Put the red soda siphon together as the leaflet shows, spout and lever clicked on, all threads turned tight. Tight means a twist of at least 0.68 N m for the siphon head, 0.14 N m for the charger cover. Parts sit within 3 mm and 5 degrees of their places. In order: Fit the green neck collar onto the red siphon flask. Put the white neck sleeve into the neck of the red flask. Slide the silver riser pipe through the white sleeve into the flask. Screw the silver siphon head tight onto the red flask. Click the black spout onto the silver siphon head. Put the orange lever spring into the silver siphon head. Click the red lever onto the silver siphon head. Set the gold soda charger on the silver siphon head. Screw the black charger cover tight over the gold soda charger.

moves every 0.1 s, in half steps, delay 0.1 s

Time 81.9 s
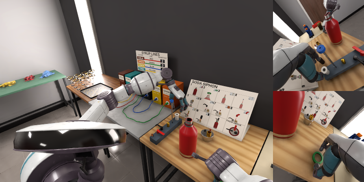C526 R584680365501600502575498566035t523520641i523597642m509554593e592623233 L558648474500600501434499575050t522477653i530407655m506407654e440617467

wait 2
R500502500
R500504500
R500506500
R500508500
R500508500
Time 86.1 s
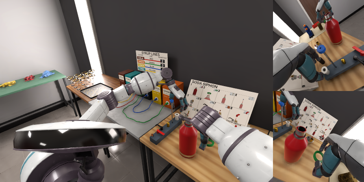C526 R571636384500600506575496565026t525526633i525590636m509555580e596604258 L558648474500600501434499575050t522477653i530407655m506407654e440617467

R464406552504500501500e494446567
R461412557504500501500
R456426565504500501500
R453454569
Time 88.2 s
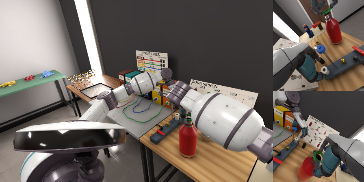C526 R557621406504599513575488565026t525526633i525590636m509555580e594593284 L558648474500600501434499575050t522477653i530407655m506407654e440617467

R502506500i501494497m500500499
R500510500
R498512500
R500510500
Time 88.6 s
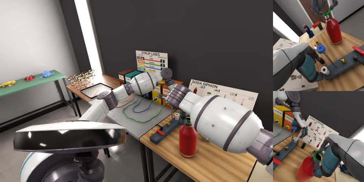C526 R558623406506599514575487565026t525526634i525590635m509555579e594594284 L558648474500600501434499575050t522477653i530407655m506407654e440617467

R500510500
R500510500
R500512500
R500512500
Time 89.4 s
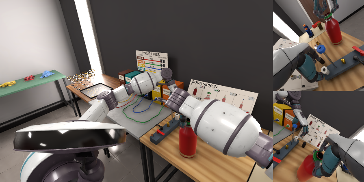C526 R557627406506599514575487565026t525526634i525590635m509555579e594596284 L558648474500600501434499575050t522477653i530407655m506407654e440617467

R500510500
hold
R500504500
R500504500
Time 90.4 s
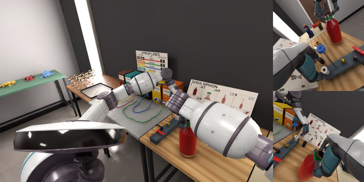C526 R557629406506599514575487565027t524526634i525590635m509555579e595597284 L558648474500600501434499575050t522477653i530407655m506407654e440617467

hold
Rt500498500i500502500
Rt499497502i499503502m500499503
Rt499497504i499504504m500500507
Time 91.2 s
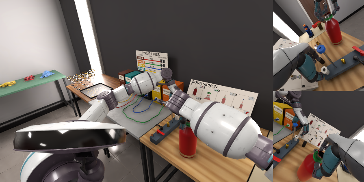C526 R558629406506599514575487565032t524521637i524595639m509554590e595597284 L558648474500600501434499575050t522477653i530407655m506407654e440617467

Rm500500502
hold
R500498500 L500502500
R500482500 L498516499
R501460498e493472498 L495534497
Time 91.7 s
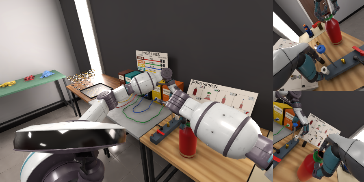C526 R558629406506599514575487565032t524522637i524595639m509554593e594597284 L558649474500600501434499575050t522477653i530407655m506407654e440618468

R506436490 L493548496
R515424478 L493552498
R535440452 L495552497
R554464429e505500412 L500546498
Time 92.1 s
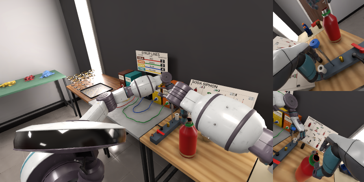C526 R559616403506599514575486565032t524522637i524595639m509554593e594591278 L557658473500600501434499575050t522477653i530407655m506407654e437623468

R564480416e505510396 L501534498
R563480414e501514397 L501520498
R562482417e498520400 L500510500
R560484419e494520401
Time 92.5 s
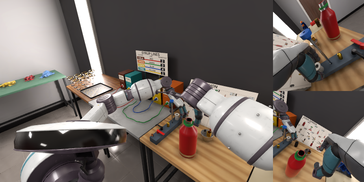C526 R572611386506599514575486565032t524522637i524595639m509554593e594594257 L557664473500600501434499575050t522477653i530407655m506407654e437625468

R562484418e489520406
R562482418e485518407 L500498500
R556486426
R545486439
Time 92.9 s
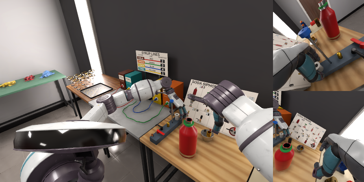C526 R584608369506599514575487565032t524522637i524595639m509554593e591599238 L557665473500600501434499575050t522477653i530407655m506407654e437625468

R531492459
R519496477
R508498492
hold
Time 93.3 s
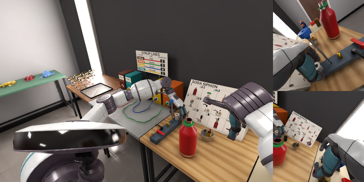C526 R589607361505599514575487565032t524522637i524595639m509554593e589601232 L557665473500600501434499575050t522477653i530407655m506407654e437625468

hold
hold
hold
Lt500496500i500504500m500503500
L501502498t500495500i500505500m500505500
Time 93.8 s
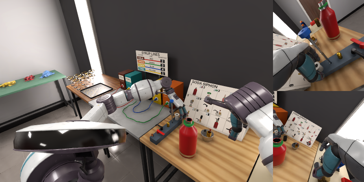C526 R589606361506599514575487565032t524522637i524595639m509554593e589600232 L557665473500600501434499575050t522477653i530407655m506407654e437625468

Lt500495500i500506500
Lt500496500i500506500m500505500
Lt500496500i500506500m500504500
Lt500496500i500506500m500504500
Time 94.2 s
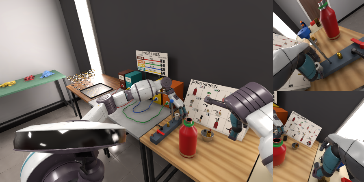C526 R589606361506599514575487565032t524522637i524595639m509554593e589600232 L557665473500600501434499575038t522472653i530414655m506413654e437626468

Lt500496500i500506500m500504500
Lt500496500i500506500m500504500
Lt499496500i500506500m500504500
Lt499496500i500506500m500504500
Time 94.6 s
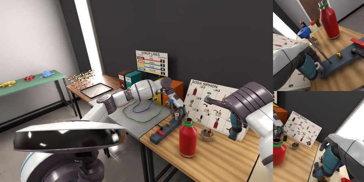C526 R589606361506599514575487565032t524522637i524595639m509554593e589600232 L557665473500600501434499575027t522467653i530422655m506418654e437626468

Lt500495500i500506500m500504500
Lt500495500i500506500m500505500
Lt500500499i500501499m500505500
Li500500499m500505500
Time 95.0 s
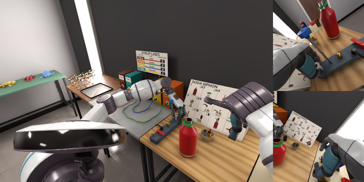C526 R589606361506599514575487565032t524522637i524595639m509554593e589600232 L557665473500600501434499575018t521463654i530427655m506423654e437626468

Lt500496499i500504499m500499500
Lt501490499i500507499m500499500
Lm500499499
Lt501494499i500505499m500501499
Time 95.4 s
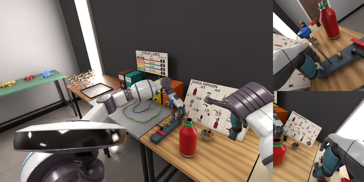C526 R589606361506599514575487565032t524522637i524595639m509554593e589600232 L557665473500600501434499575016t521462653i530428655m506423655e437626468

Lt501494498i500506498m500503499
Lt501493498
Lt501492498i499507498
L500488500t501491498
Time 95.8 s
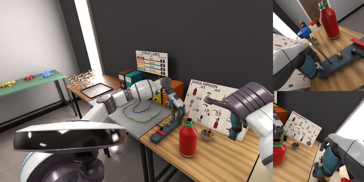C526 R589606361506599514575487565032t524522637i524595639m509554593e589600232 L557665473500600501434499575015t521462653i530429655m506424654e437626468

L500466500
L500444500e504474499
R500500498 L500432500i500507497e508468498
L502428500t501491498e510462498
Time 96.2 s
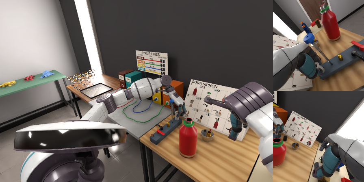C526 R589607362506599514575487565032t524522637i524595639m509554593e589600232 L557657473500600501434499575015t521462653i530429655m506424654e438621468

L505428495498502500500e513464495
L514424488t501490498e523462492
L524418480i499507498m500503499e530460488
L535412468t502490498e539456484
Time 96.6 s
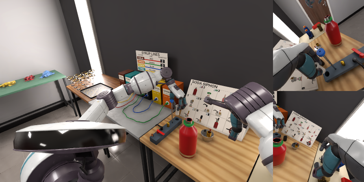C526 R589607361506599514575487565032t524522637i524595639m509554593e589601232 L559642471500600500435500576015t521462653i530429655m506424654e442614467

L545408456e550454479
L548406447e549450475
L544408437i500508497e548446476
L530416429t501489497i500509497
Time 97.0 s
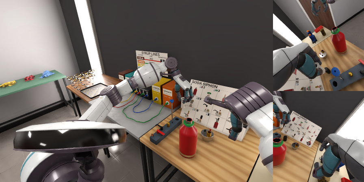C526 R589607361506599514575487565032t524522637i524595639m509554593e589601232 L567624462500600500435500576015t521462653i530429655m506424654e452603462

L516424416
L499436405
L482450397e482478502
L469462394e471482507
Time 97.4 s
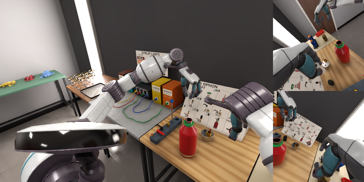C526 R589607361505599514575487565032t524522637i524595639m509554593e589601232 L569609444500600501435499576014t521461653i530429655m506424655e453597460

L463468394e469482508
L463472392e470482505
L463472392
L464480398
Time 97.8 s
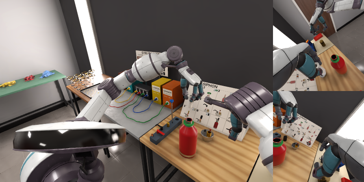C526 R589607361505599514575487565032t524522637i524595639m509554593e589601232 L562603422500600501435499576014t521461653i530429655m506424655e447593462

L468490413
L477506440e486496503
L489518472
L499520494
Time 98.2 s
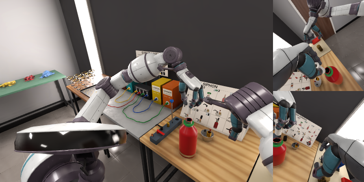C526 R589606361506599514575487565032t524522637i524595639m509554593e589601232 L556602407500600501435499576014t521461653i530429655m506424655e445592462

hold
hold
hold
hold
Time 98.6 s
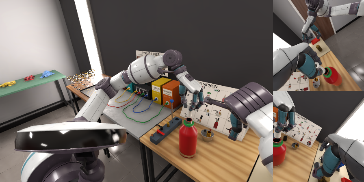C526 R589607361505599514575487565032t524522637i524595639m509554593e589601232 L556604407500600500435500576014t521461653i530429655m506424655e445593462

hold
Lt503490497m501504498
hold
hold
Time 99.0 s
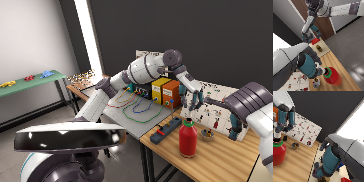C526 R589607361506599514575487565032t524522637i524595639m509554593e589601232 L556604407500600500435500576015t521462653i530429655m506424654e445593462

L495508497499500496500
L492516494499500494500
L493518496499500494500
L495514497499500494500
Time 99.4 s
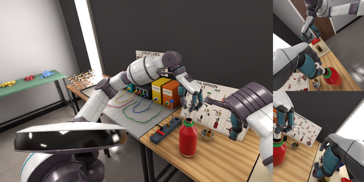C526 R589607361506599514575487565032t524522637i524595639m509554593e589601232 L555606406502600500435502576015t522462653i530430655m506424654e443595464

L498508499
hold
hold
hold
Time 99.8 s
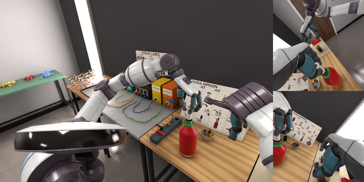C526 R589607361506599514575487565032t524522637i524595639m509554593e589601232 L555607405504600499435504576015t522462653i530430655m506424654e441596464

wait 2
L502500500500500502500
hold
L504500499499500504500
L502502500
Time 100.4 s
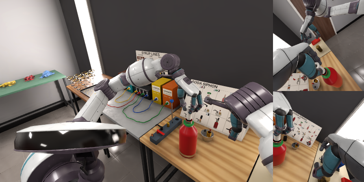C526 R589607361506599514575487565032t524522637i524595639m509554593e589601232 L555607405503600499435503576015t522462653i530430655m506424654e442596464

L502508500
L500512500t501490498i499509497m500502499
L498512500
L498512500
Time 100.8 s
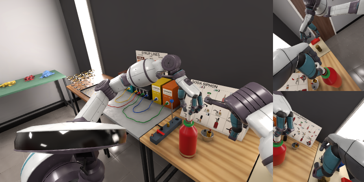C526 R589607361506599514575487565032t524522637i524595639m509554593e589601232 L555609405502600499435502576015t521462653i530430655m506424654e443597464

L500512500
L502512500
L502512500
L500512500
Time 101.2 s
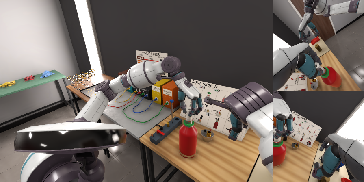C526 R589607361506599514575487565032t524522637i524595639m509554593e589601232 L556612405502600499435502576015t521462653i530430655m506424654e442599464

L500512500
L500512500e494498501
L500512500e496500501
L500510500e496500501
